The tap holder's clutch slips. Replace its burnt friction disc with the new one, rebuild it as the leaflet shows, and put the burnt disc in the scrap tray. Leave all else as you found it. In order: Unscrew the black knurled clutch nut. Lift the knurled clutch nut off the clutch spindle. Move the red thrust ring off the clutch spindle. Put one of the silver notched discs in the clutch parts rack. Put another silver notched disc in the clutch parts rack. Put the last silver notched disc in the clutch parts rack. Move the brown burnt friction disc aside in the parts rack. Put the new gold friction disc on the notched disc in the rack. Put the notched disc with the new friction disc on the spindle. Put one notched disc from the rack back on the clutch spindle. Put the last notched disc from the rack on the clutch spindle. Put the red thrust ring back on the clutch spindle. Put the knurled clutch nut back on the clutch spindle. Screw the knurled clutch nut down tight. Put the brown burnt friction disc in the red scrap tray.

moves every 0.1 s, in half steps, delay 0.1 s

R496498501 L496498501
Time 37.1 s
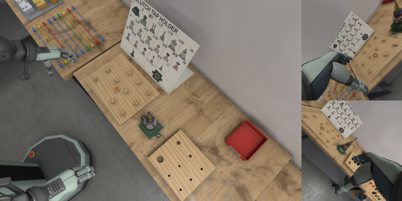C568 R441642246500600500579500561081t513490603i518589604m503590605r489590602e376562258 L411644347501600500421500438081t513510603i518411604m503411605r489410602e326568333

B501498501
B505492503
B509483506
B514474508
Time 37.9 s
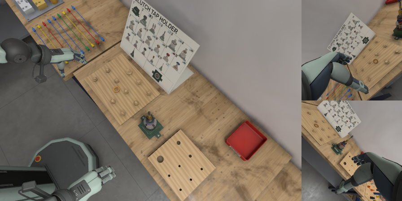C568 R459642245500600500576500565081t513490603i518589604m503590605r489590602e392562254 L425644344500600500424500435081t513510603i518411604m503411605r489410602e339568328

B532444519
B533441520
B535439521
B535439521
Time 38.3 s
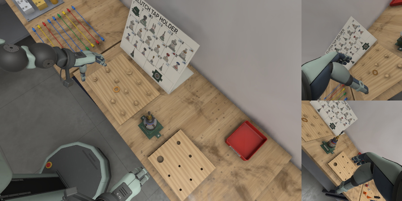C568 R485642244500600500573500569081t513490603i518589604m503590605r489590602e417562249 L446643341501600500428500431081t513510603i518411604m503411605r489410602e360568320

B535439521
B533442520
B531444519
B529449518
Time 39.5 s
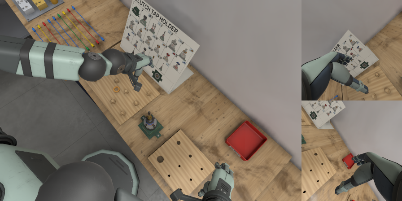C568 R541643247500600500564500577081t513490603i518589604m503590605r489590602e474561244 L490644338500600500437500422081t513510603i518411604m503411605r489410602e409568307

hold
hold
hold
hold
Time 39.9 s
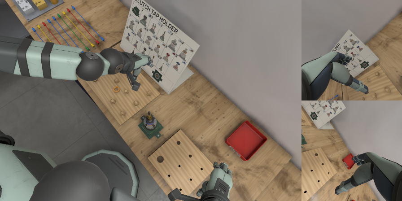C568 R540643247500600500564500577081t513490603i518589604m503590605r489590602e475562244 L489644338500600500437500422081t513510603i518411604m503411605r489410602e409568307

hold
hold
R496500499 L496500499
R498510500e502512501 L498510500e504514501
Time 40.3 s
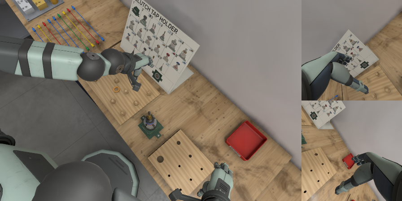C568 R540642247500600500564500577081t513490603i518589604m503590605r489590602e475562244 L489644338500600500437500422081t513510603i518411604m503411605r489410602e409568307

R498524500e502528501 L498526500e502530501
R498538500e502542501 L498540500e502542501
R498550499e505548503 L498550499e505548503
R496552499e507548503 L496552499e505550503
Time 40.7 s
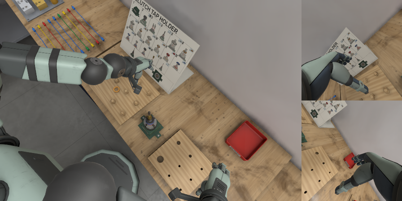C568 R541649247500600500564500577081t513490603i518589604m503590605r489590602e475566244 L489650338500600500437500422081t513510603i518411604m503411605r489410602e410573307

R496546499e505546503 L496548499e503548503
R496540499e502544501 L496540499e502544501
R498538499e502542501 L498538499e502544501
R498538499e500542502 L498538499e502544501
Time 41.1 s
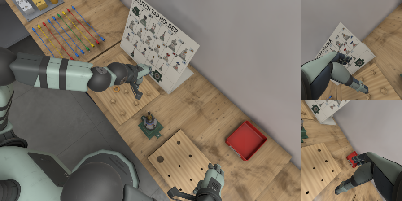C568 R540659247500600500564500577081t513490603i518589604m503590605r489590602e476576244 L489660338500600500437500422081t513510603i518411604m503411605r489410602e410583307

R498538500e500544502 L498538500e502544501
R496536501e499542502 L496536501e500542500
R496526501e494538499 L496526499e497538497
hold
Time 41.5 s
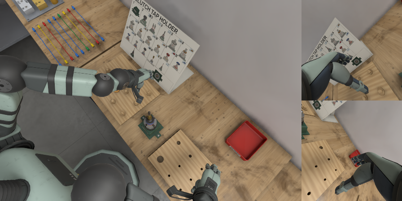C568 R540668247500600500564500577081t513490603i518589604m503590605r489590602e476585244 L489669338500600500437500423081t513510603i518411604m503411605r489410602e410592307

hold
hold
hold
hold
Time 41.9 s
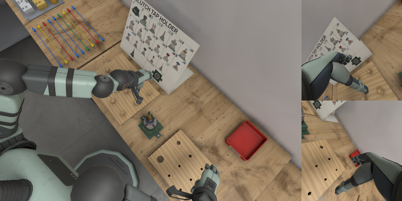C568 R540668247500600500564500577081t513490603i518589604m503590605r489590602e475587244 L489669338501600500437500422081t513510603i518411604m503411605r489410602e409594306

hold
Ri499500500m500494500r500499500
Ri497500500m500472495r500483501
Ri496500500m501453477r501456489
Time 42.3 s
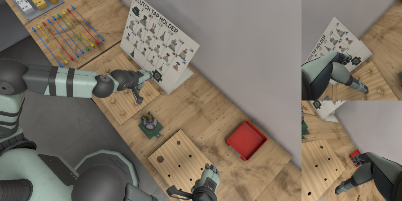C568 R540668247500600500564500577081t513490603i517589604m503586605r489589602e475587244 L489669338500600500437500422081t513510603i518411604m503411605r489410602e410594307

Ri496500500m502456463r502447464
Rm502475466r502464455
Rr501487465
Rm500498493
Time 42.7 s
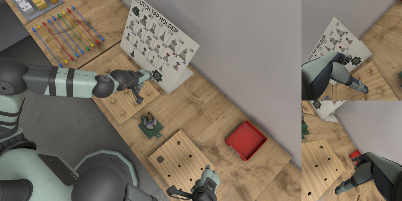C568 R540668247500600500564500577061t513490603i513588604m505537569r491534565e475587244 L489669338500600500437500422081t513510603i518411604m503411605r489410602e410594307

Rm500500495r500500495
hold
Li499500500m500506500r500501500
Li498500500m500528495r500517501
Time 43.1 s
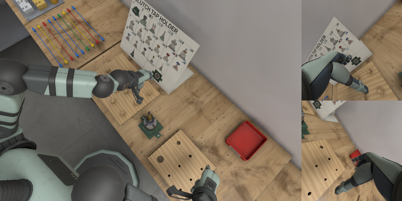C568 R540668247500600500564500577060t513489603i513588604m505537563r491534556e475587244 L489669338500600500437500422081t513510603i518411604m503411605r489410602e410594307

Li496500500m501547477r501544490
Li496500500m502543463r502553464
Lm503524466r502538456
Lr501514465
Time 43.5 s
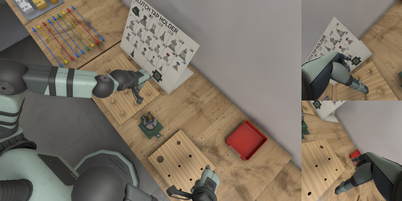C568 R540668247500600500564500577060t513489603i513588604m505537562r491534556e475587244 L489669338500600500437500422062t513510603i514411604m505460577r491461581e410594307

Lm500502494r501501485
Lm500501495r500499494
hold
Re500494490
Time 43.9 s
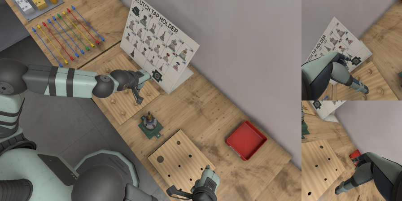C568 R540668247500600500564500577060t513489603i513588604m505537562r491534556e475587244 L489669338500600500437500422060t513511603i513412604m505463564r492466556e410594307

Re496486476
R496498499t500501500i500498500e494484473 Lt500499500i500502500
R486498510503502503500t500504501i500495501e490490484 L496500501498502499500t500496501i500505501
R475500526508506506500t500508501i500492501 L497502503493506496500t500492501i500508501
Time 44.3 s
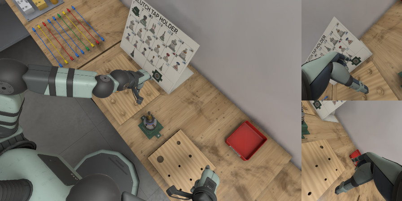C568 R540668247500600500564500577058t513490603i513585605m505537562r491534556e474585240 L489669338501600500437500423058t513510603i513415605m505463562r491466555e410594307

R460502546511510510500t500510501i500492500 L497504507488512493500t500490501i500508500
R445502564516512515500t500511501i500494499 L498506509483518490500t500489501i500506499
R435502573521514518500t500511500 L496508509479522489500t500489500
R432502576521516520500t500504500i500496499 L498510509476524487500t500496500i500504499
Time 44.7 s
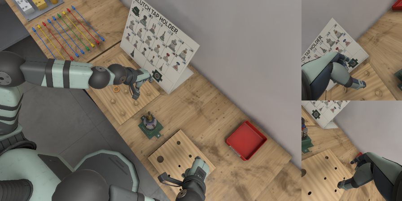C568 R531669258491599510569499572041t513502605i513574606m505537562r491534556e468584241 L490670339506599490429497430041t513498605i513426606m505463562r491466555e405595313

R430504578521516520500t500503500i500498500 L499510506476524485500t500497500i500502500
R430506580521516520500t500503500i500497500e460502512 L500508508476524485500t500497500i500503500
R430508580521516520500e465492492 L500508508476524487500
R430510578521514520500t500503500e471490482 L500508508476524487500t500497500
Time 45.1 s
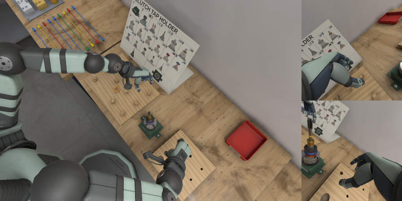C568 R516670276479594527578499563035t513507605i513571606m505537562r491534556e459585245 L490672341512595471417494444034t513493605i513429606m505463562r491466555e398601325

R437518572516510515500t500509499i500490499m500500499r500500499e483494488 L499508506476524485500t500491499i500510499r500500499
R446526566510506508500t500499500i499500500m500500501r501500500e495498495 L502510508474524486500t500501500i499500500r500501500
R459526551505504503500t500499500i500501500m500500501r501500500e504500499 L502510510474524486500t500501500r500500501
R473522533502502501500m500500501r500500501e509502502 L502510508476524487500i500495500r500500501
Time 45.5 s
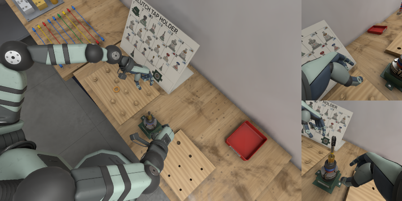C568 R503675293473589538582500557030t513510605i512568606m505537563r492534555e454583242 L491675342514585450407494463030t513490605i512432606m505463562r491467555e394613336

R487512515e509502504 L501510506476524487500
R495504503i500501500 L501510506476522487500
L501508504481520488500
L501506504485516489500
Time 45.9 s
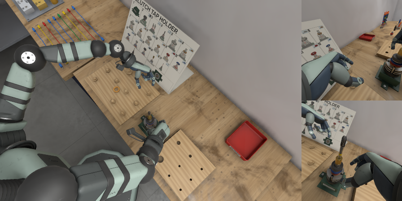C568 R501677295473588538582500557032t513509605i513569606m505537563r492534556e455583242 L491676344512576436402498478032t513491605i513430605m505463562r491466556e395622341

L500504502488510493500
L500502500493506497500
L500498498498504499500
hold
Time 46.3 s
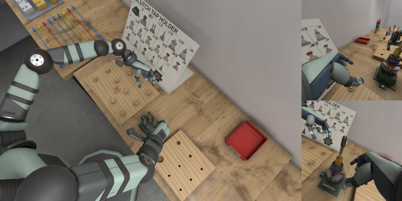C568 R501677295473588538582500557032t513509605i513570606m505537563r492534556e455583242 L491677345511571430401501485032t513491605i513430605m505463562r491466556e397630343

L499500496
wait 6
R499498496 L497496497
hold
R499498496
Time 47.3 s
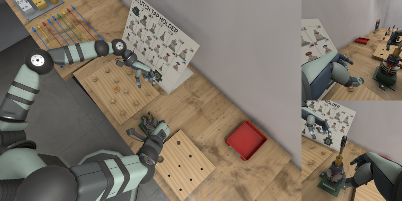C568 R501677295473588538582500557032t513509605i513570606m505537563r492534556e455583242 L491677344511571430401501486032t513491605i513430605m505463562r491466556e397630343

L499498496
hold
Rt500501500i500499500
R494500508t500504500i500496500e502500501
R486504518t501511499i501490499m500500499r500500499e504500499
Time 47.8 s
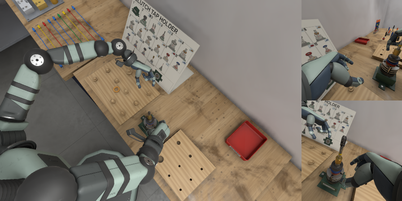C568 R501677295473588538582500557031t513509605i513569606m505537563r492534556e455583242 L491677344511571430401501486032t513491605i513430605m505463562r491466556e397630343

R481506525501500498500t500501500i500499500e502500500
R479506525t500503500i500497500e500502502
R481504523t499497500i499503500e501502504
R486504518e503502503
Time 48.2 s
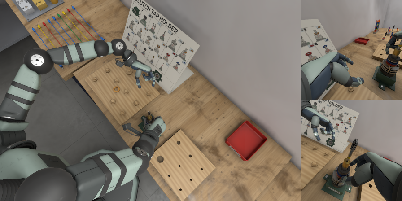C568 R497678301474588539582499557024t513514605i513564605m505537562r492534555e455583242 L491677344511571430401501486032t513491605i513430605m505463562r491466556e397630343

R492502508t500499500m500500501e503502503
R496500501e503500503
Re503500503
hold
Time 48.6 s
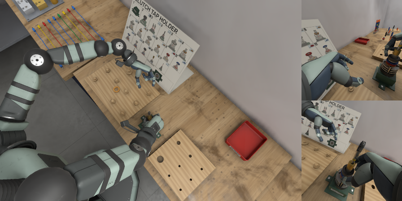C568 R496679303474588539582499557026t513513604i512566605m505537563r492534555e455583242 L491677344511571430401501486032t513491605i513430605m505463562r491466556e397630343

Rt500502500i500499500
Rt500505500i500495500e508500500
Rt500505500e515498494
R500498498500494500500t500505500i500495500e528496489
R500498498500486498500t500504500i501500500e541496484
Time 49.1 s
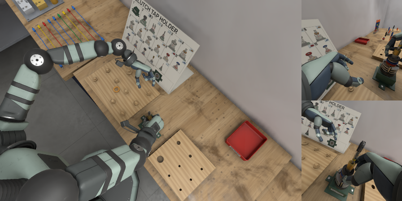C568 R496679303474588539582499557020t513517604i512563605m505537563r492534555e456583241 L491677344511571430401501486032t513491605i513430605m505463562r491466556e397630343

R500498500500476500500t500504500i500501500
R502498500500464500500t500503499i501495499m500500499
R502498501500446500500t501510498i501487498m500500497r500500498
R503498503500430500500t501517495i502480495
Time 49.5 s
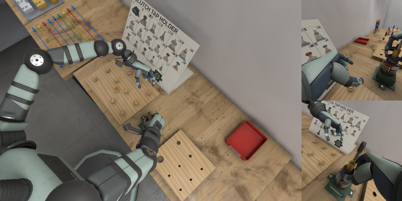C568 R496679303466589532568499574018t513520604i513563605m505537562r492534555e467582237 L491677344511571430401501486032t513491605i513430605m505463562r491466556e397630343

R503496505500414500500t501518495i502480495m500500497r500500498
R501496506500402500500t500520494i503480495m500500497r500500498
R499496506500396500500r500500498
R497496507500394500500m500500497r500500498
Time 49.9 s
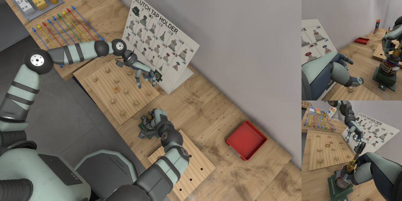C568 R497679303454589500500500600016t514520604i512560605m505537558r492534552e492592236 L491677344511571430401501486032t513491605i513430605m505463562r491466556e397630343

R495496505500400500500r500500498
R493496504500410500500
R495496503500428500500m500500498r500500498
R496496501500448500500
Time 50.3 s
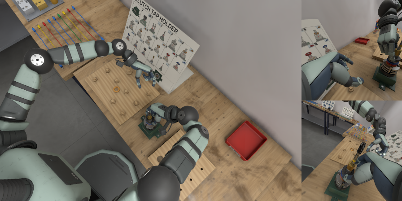C568 R497679303462589473443501582016t513520604i513560605m505537556r492534550e501605243 L491677344511571430401501486032t513491605i513430605m505463562r491466556e397629343

R496496499500472500500
Rm500501498r500501498
hold
hold
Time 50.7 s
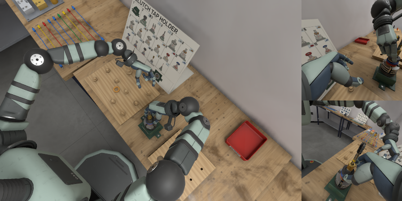C568 R497679303468589467429501571016t513520604i513561605m505537554r492535548e505613247 L491677344511571430401501486032t513491605i513430605m505463562r491466556e397629343

hold
Rr500501499e510502489
Re513498478
Re513500478
R498496499e512502481
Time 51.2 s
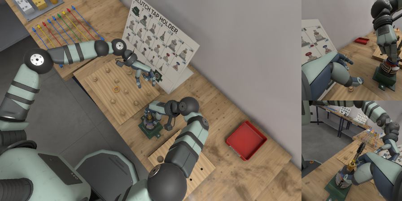C568 R497679303467588467430501571016t513520604i513561605m505538553r492536547e507612244 L491677344511571430401501486032t513491605i513430605m505463562r491466556e397629343

Re512502481
Re512504483
Re511506485
Re511510487
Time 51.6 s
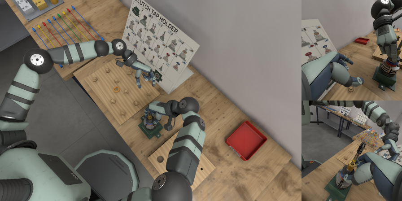C568 R496679303467588467430501571017t512520604i513561605m505538553r492536546e509611240 L491677344511571430401501486032t513491605i513430605m505463562r491466556e397629343

hold
Rt501513497i502487497e510510491
R500498498501502498500t500503500i500497500
R503500497502506500500t500499500i500501500
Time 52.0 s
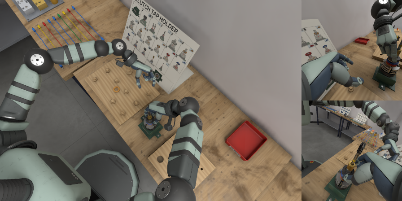C568 R496679303467588467430501571017t513520604i513561605m505538553r492536546e511612237 L491677344511571430401501486032t513491605i513430605m505463562r491466556e397629343

R503500497500516500500
R501500496500534500500t500499500i500500499
R503498493500560500500t500499500i500500499
R502496491500586500500t500496500i500503500
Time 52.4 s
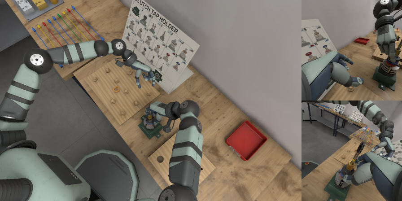C568 R497679303463589472440501580019t513519605i513563605m505538553r492536546e512611232 L491677344511571430401501486032t513491605i513430605m505463562r491466556e397629343

R500496490502606500500i500504500
R498496490502614500500
R496496491502616500500t500498500i500500501m500499504r500499504
R494498493502612500500i500498500m500498506r500498505e470464476
